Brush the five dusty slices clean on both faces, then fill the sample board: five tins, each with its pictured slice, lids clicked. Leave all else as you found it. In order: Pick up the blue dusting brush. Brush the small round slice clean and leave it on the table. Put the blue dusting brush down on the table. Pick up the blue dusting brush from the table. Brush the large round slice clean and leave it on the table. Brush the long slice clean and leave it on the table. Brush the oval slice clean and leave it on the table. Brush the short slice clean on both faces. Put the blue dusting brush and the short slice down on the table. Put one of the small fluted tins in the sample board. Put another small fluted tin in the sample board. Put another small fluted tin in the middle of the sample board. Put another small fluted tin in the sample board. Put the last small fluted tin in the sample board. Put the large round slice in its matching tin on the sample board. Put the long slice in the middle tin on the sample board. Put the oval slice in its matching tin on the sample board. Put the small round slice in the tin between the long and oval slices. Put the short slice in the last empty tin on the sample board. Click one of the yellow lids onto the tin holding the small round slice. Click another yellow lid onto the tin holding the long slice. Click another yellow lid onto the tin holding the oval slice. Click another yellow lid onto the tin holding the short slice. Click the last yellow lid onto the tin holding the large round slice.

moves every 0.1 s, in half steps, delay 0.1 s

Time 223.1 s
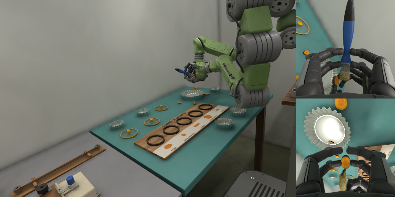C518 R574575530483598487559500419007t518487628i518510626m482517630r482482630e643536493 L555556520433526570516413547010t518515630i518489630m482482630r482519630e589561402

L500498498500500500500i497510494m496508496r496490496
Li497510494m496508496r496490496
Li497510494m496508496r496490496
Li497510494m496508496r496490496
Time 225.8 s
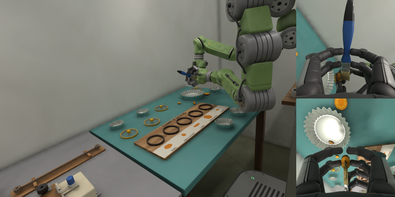C518 R574575530483598488559500419007t518487628i518510626m482517630r482482630e643536493 L558560521441501580534410527010t518515630i518489630m482483630r482519630e589562394

L480492482i496510494m496508497r496490496
L480492482i496510494m496508496r496489495
L494496494i496510494m496507496r496489495
L512502506i496510494m496508496r496489495
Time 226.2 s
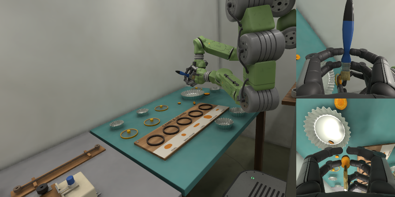C518 R574575530483598488559500419007t518487628i518510626m482517630r482482630e643536493 L554559518441502581534410527010t518515630i518489630m482483630r482519630e589562391

L522506516i496510494m496508496r496489495
L522506514i496510494m496508496r496489495
L508500504i496510494m496508496r496489495
L492496490i496510494m496508496r496490495
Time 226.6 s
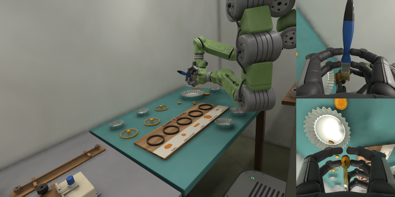C518 R574575530483598488559500419007t518487628i518510626m482517630r482482630e643536493 L558560521441501580534410527010t518515630i518489630m482483630r482519630e589562394

L480492482i496510494m496508496r496489495
L480492482i496510494m496508496r496489495
L494496494i496510494m496507497r496489496
L512502506i496510494m496507497r496489496
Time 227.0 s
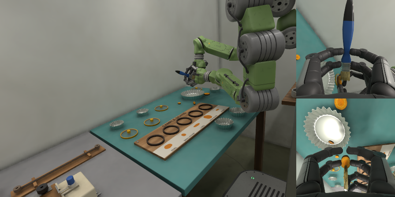C518 R574575530483598488559500419007t518487628i518510626m482517630r482482630e643536493 L554559518441502581534410527010t518515630i518489630m482483630r482519630e589562391

L522506514i496510494m496507497r496489496
L522508514i496510494m496508496r496489495
L508502504i496510494m496508496r496489495
L492496490i496510494m496508496r496489495
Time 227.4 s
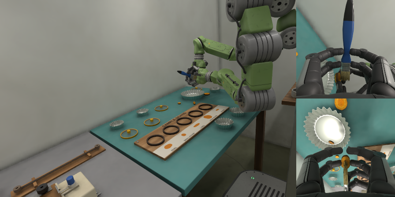C518 R574575530483598488559500419007t518487628i518510626m482517630r482482630e643536493 L558560521441501580534410527010t518515630i518489630m482483630r482519630e589562394

L480492482i496510494m496507496r496489495
L480490482i496510494m496507496r496489495
L494496494i496510494m496507497r496489495
L512504508i496510494m496507497r496489495
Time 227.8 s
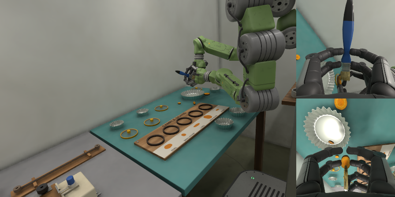C518 R574575530483598488559500419007t518487628i518510626m482517630r482482630e643536493 L554559518441502581534410527010t518515630i518489630m482483630r482519630e589561391

L522506516i496510494m496507497r496489495
L522506514i496510494m496508497r496489496
L508500502i496510494m496508497r496489496
L492496490i496510494m496508497r496489496
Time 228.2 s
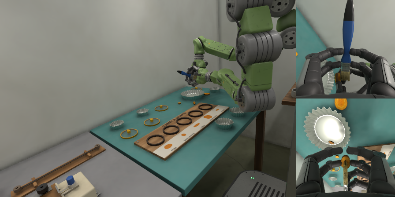C518 R574575530483598488559500419007t518487628i518510626m482517630r482482630e643536493 L558560521441501580534410527010t518515630i518489630m482483630r482519630e589562394

L482492482i496510494m496508496r496489495
L478490482i496510494m496507496r496489495
L486488492490492494500i496510494m496507496r496489495
L498486504478486484500i496510494m496507496r496489495
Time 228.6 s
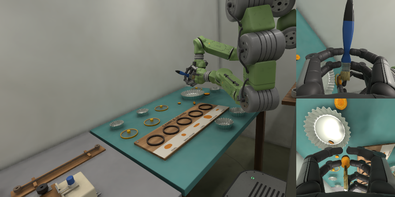C518 R574575530483598488559500419007t518487628i518510626m482517630r482482630e643536493 L554559518440502580534410528010t518515630i518489630m482483630r482519630e589561391

L508484512470482478500i496510494m496508497r496490495
L510484512468482478500i496510494m496508497r496490496
L508490506478490486500i496510494m496508497r496490496
Li496510494m496508497r496490496
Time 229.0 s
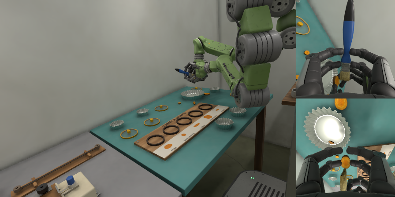C518 R574575530483598488559500419007t518487628i518510626m482517630r482482630e643536493 L555556520433526570516414548010t518515630i518489630m482482630r482519630e589561401

Li496510494m496508497r496490496
L500498498500498500500i496510494m496508497r496490496
Li496510494m496508496r496490495
Li496510494m496508496r496490495
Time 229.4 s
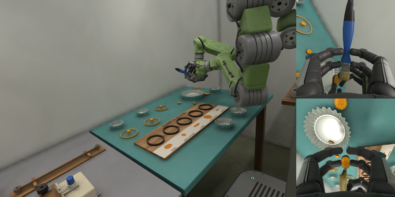C518 R574575530483598488559500419007t518487628i518510626m482517630r482482630e643536493 L555556520433528569515415550010t518515630i518489630m482482630r482519630e589561404

Li496510494m496508496r496490495
Li496510494m496508497r496490496
Li496510494m496508497r496490496
L502498496i496510494m496508497r496490496
Li496510494m496508497r496490496
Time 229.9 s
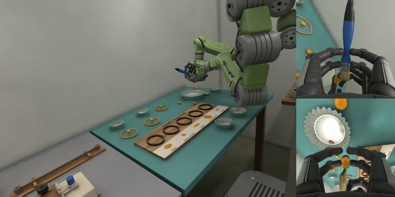C518 R574575530483598488559500419007t518487628i518510626m482517630r482482630e643536493 L555556520433528568515415550010t518515630i518489630m482482630r482519630e589561404

L502498498i496510494m496508497r496490496
Li496510493m496508496r496490495
Li496510493m496508496r496490495
Li496510494m496508497r496490496
Li496510494m496508497r496490496
Li496510494m496508497r496490496
Li496510494m496508496r496490495
Li496510494m496508496r496490495
L496498494508504506500i496510494m496508497r496490496
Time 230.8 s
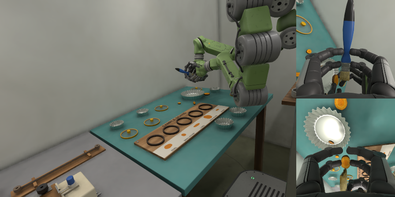C518 R574575530483598488559500419007t518487628i518510626m482517630r482482630e643536493 L555556520433528569515415550010t518515630i518489630m482482630r482519630e589561404

L480498480526514518500i496510494m496508497r496490496
L472510468540520520500i496510494m496508497r496490496
L474536466544516505500i496510494m496508496r496490495
L480562474540510484500i496510494m496508496r496490495
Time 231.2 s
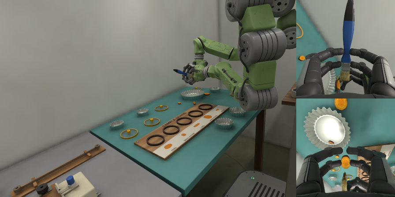C518 R574575530483598487559500419007t518487628i518510626m482517630r482482630e643536493 L551557516438508578527409531010t518515630i518489630m482482630r482519630e590561393

L482582482536504468500i496510494m496508496r496490496
L490582490530502462500i496510494m496508497r496490496
L510560504522500472500i496510494m496508497r496490496
L526534516512500484500i496510494m496508497r496490496
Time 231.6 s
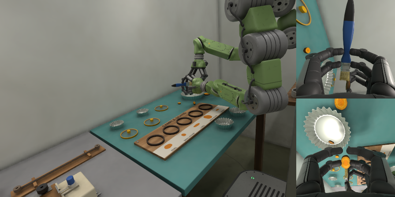C518 R574575530483598488559500419007t518487628i518510626m482517630r482482630e643536493 L548573513441501581507401507010t518515630i518489630m482482630r482519630e593561386

L530514518i496510494m496508497r496490496
L526504518i496510494m496508496r496490496
L526500518i496510494m496508496r496490496
L520498512i496510494m496508496r496490496
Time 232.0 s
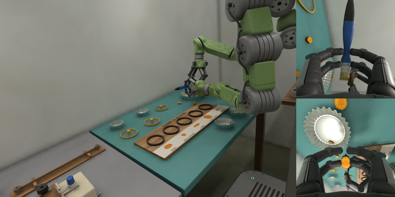C518 R574575530483598488559500419007t518487628i518510626m482517630r482482630e643536493 L553576517441501581503400504010t518515630i518489630m482482630r482519630e590563390

L502494498i496510494m496508497r496490496
L484490486i496510494m496508497r496490496
L478490480i496510494m496508497r496490496
L484492486i496510494m496509496r496490496
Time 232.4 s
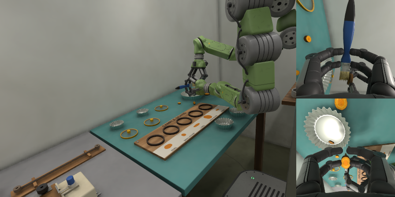C518 R574575530483598487559500419007t518487628i518510626m482517630r482482630e643536493 L553575517441501581503400504010t518515630i518489630m482482630r482519630e590563391

L502498500i496510494m496509496r496490496
L518504510i496510494m496509496r496490496
L524506516i496510494m496509496r496490496
L518504512i496510494m496509496r496490496
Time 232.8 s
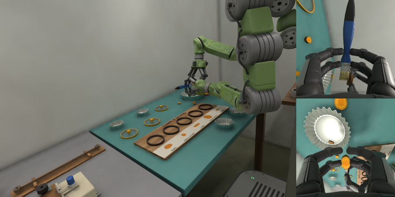C518 R574575530483598488559500419007t518487628i518510626m482517630r482482630e643536493 L554575517441501581503400504010t518515630i518489630m482482630r482519630e590563390

L502498498i496510494m496509496r496490496
L486492486i496510494m496509496r496490496
L478490482i496510494m496509496r496490496
L484492486i496510494m496509496r496490496
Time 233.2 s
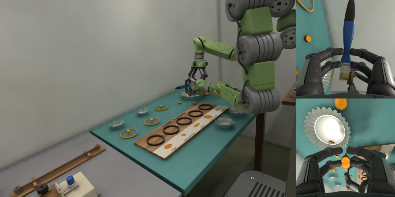C518 R574575530483598487559500419007t518487628i518510626m482517630r482482630e643536493 L553575517441501581503400504010t518515630i518489630m482482630r482519630e590563390

L502498500i496510494m496509496r496490496
L518504510i496510494m496509496r496490496
L524506516i496510494m496509496r496490496
L518504512i496510494m496509496r496490496
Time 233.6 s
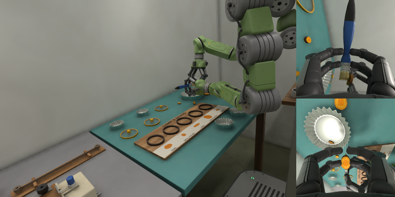C518 R574575530483598488559500419007t518487628i518510626m482517629r482482630e643536493 L554575517441501581503400504010t518515630i518489630m482482630r482519630e590563390

L500498498i496510494m496509496r496490496
L486494486i496510494m496509496r496490496
L478490480i496510494m496509496r496490496
L484492486i496510494m496509496r496490496
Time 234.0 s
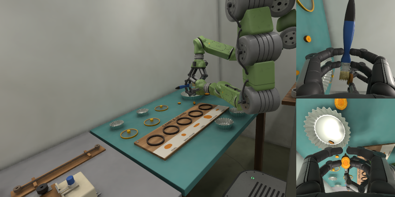C518 R574575530483598487559500419007t518487628i518510626m482517629r482482630e643536493 L553575517441501581503400504010t518515630i518489630m482482630r482519630e590563391

L502500500i496510494m496509496r496490496
L518504510i496510494m496509496r496490496
L524506516i496510494m496509496r496490495
L518504512i496510494m496509496r496490495
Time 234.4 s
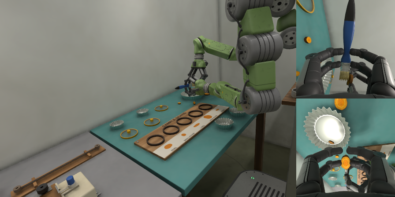C518 R574575530483598488559500419007t518487628i518510626m482517629r482482630e643536493 L554575517441501581503400504010t518515630i518489630m482482630r482519630e590563390

L502498498i496510494m496509496r496490495
L486494486i496510494m496509496r496490496
L478490480i496510494m496509496r496490496
L480500484498500494500i496510494m496509495r496490495
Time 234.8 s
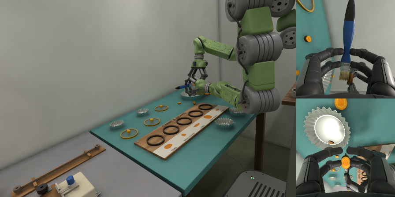C518 R574575530483598487559500419007t518487628i518510626m482517629r482482630e643536493 L553575517441501581503400504010t518515630i518489630m482482630r482519630e590563390

L490528490486498484500i496510494m496509495r496490495
L500542494480498478500i496510494m496509496r496490495
L504532496486500484500i496510494m496509496r496490495
L502514498494500492500i496510494m496509496r496490495
